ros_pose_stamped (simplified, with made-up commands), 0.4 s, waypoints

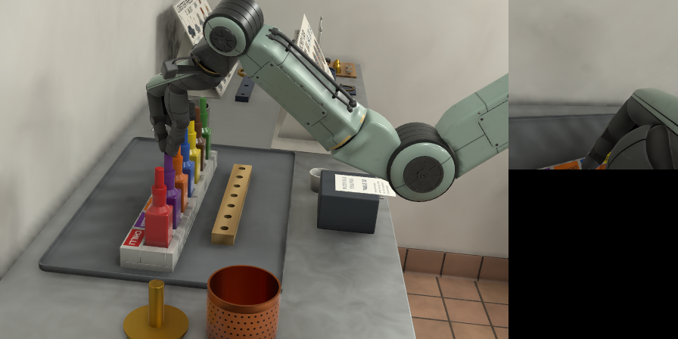R 788 -55 190, 4 -3 -100, 70 -71 5, 0, tips 19 47 148, 22 64 150, 8 53 83, -13 49 74. Base. Camera 567 943 594, 7 -91 -40, -99 -10 6
pose: {position: {x: 0.7879, y: -0.0547, z: 0.1897}, orientation: {x: 0.925, y: 0.379, z: 0.012, w: 0.023}}
gripper: {position: 0.0000}
thumb: {thumb_x: 0.0189, thumb_y: 0.0467, thumb_z: 0.1478}
index: {index_x: 0.0223, index_y: 0.0642, index_z: 0.1500}
middle: {middle_x: 0.0080, middle_y: 0.0528, middle_z: 0.0833}
ring: {ring_x: -0.0134, ring_y: 0.0493, ring_z: 0.0740}
base: {forward: 0.0000, left: 0.0000, turn_left: 0.000}

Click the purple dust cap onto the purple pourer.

pose: {position: {x: 0.7764, y: -0.0547, z: 0.2242}, orientation: {x: 0.925, y: 0.379, z: 0.010, w: 0.023}}
gripper: {position: 0.0350}
thumb: {thumb_x: 0.0191, thumb_y: 0.0188, thumb_z: 0.1486}
index: {index_x: 0.0194, index_y: 0.0937, index_z: 0.1498}
middle: {middle_x: 0.0080, middle_y: 0.0529, middle_z: 0.0885}
ring: {ring_x: -0.0134, ring_y: 0.0483, ring_z: 0.0796}
